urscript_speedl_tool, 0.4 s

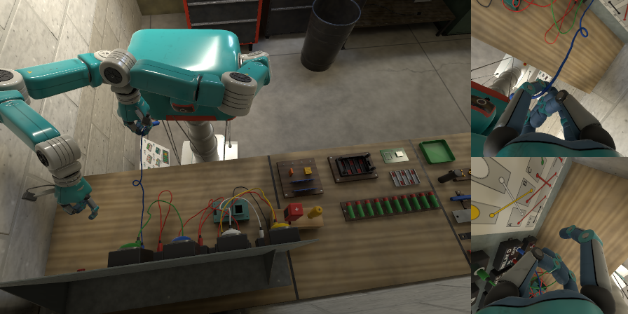R -435 703 142, -11 86 -50, 18 51 84, 0, tips 0 22 80, 29 0 123, 0 -8 98, -30 0 123. L -282 647 379, -4 96 -27, -12 -27 -95, 0, tips 0 -22 80, 5 0 122, 0 8 97, -5 0 121. Base. Camera 1860, 1 91 42, 100 -1 0

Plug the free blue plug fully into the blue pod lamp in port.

speedl(in_tool([0.000, 0.000, 0.000, 0.00, 0.00, 0.00]), a=5) # right
rq_move(255) # right
set_thumb([0.000, 0.000, 0.000]) # right
set_index([0.000, 0.000, 0.000]) # right
set_middle([0.000, 0.000, 0.000]) # right
set_ring([0.000, 0.000, 0.000]) # right
speedl(in_tool([0.003, 0.011, -0.055, 0.03, 0.02, 0.01]), a=5) # left
rq_move(255) # left
set_thumb([0.000, 0.000, 0.000]) # left
set_index([0.000, 0.000, 0.000]) # left
set_middle([0.000, 0.000, 0.000]) # left
set_ring([0.000, 0.000, 0.000]) # left
set_base([0.000, 0.000, 0.000])
